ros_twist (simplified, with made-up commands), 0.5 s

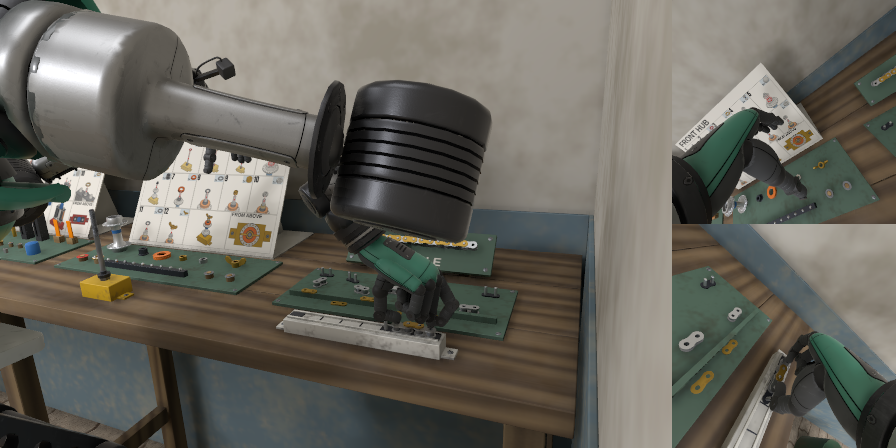R 402 -401 34, 0 0 -100, 8 -100 0, 20, tips 17 22 107, 17 70 108, 6 45 63, -10 42 57, -22 41 52. L 589 24 223, 0 0 -100, -100 0 0, 96, tips 15 12 123, 21 -106 124, 4 -106 125, -13 -107 122, -28 -104 102. Base. Camera -210 -598 370, 86 43 -28, 43 -90 -6

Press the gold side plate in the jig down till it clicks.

right_twist: {linear: {x: 0.000, y: -0.001, z: 0.018}, angular: {x: -0.01, y: -0.01, z: 0.20}}
right_gripper: {position: 0.021}
right_thumb: {thumb_x: 0.000, thumb_y: 0.002, thumb_z: -0.001}
right_index: {index_x: 0.000, index_y: 0.000, index_z: 0.000}
right_middle: {middle_x: 0.000, middle_y: 0.000, middle_z: 0.013}
right_ring: {ring_x: 0.000, ring_y: -0.005, ring_z: 0.009}
right_little: {little_x: -0.001, little_y: 0.000, little_z: 0.005}
left_twist: {linear: {x: 0.000, y: 0.000, z: 0.000}, angular: {x: 0.00, y: 0.00, z: 0.00}}
left_gripper: {position: 0.096}
left_thumb: {thumb_x: 0.000, thumb_y: 0.000, thumb_z: 0.000}
left_index: {index_x: 0.000, index_y: 0.000, index_z: 0.000}
left_middle: {middle_x: 0.000, middle_y: 0.000, middle_z: 0.000}
left_ring: {ring_x: 0.000, ring_y: 0.000, ring_z: 0.000}
left_little: {little_x: 0.000, little_y: 0.000, little_z: 0.000}
cmd_vel: {linear: {x: 0.000, y: 0.000}, angular: {z: 0.000}}
